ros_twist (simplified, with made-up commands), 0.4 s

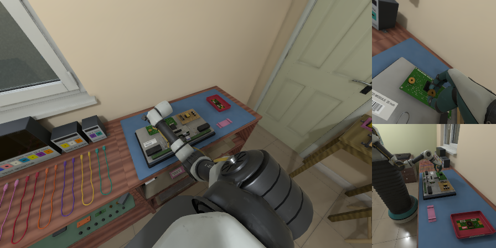R 576 -346 117, 0 0 -100, 96 -26 0, 15, tips 16 33 123, 23 63 125, 7 62 124, -10 42 57, -21 41 52. Base. Head -46 46. Camera 53 -60 713, 48 -50 -72, -72 -70 1

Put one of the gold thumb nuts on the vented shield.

twist: {linear: {x: -0.171, y: -0.166, z: 0.001}, angular: {x: 0.00, y: 0.00, z: 0.00}}
gripper: {position: 0.000}
thumb: {thumb_x: 0.000, thumb_y: 0.000, thumb_z: 0.000}
index: {index_x: 0.000, index_y: 0.000, index_z: 0.000}
middle: {middle_x: 0.000, middle_y: 0.000, middle_z: 0.000}
ring: {ring_x: 0.000, ring_y: 0.000, ring_z: 0.000}
little: {little_x: 0.000, little_y: 0.000, little_z: 0.000}
cmd_vel: {linear: {x: 0.000, y: 0.000}, angular: {z: 0.000}}
head: {pan: 0.00, tilt: 0.00}
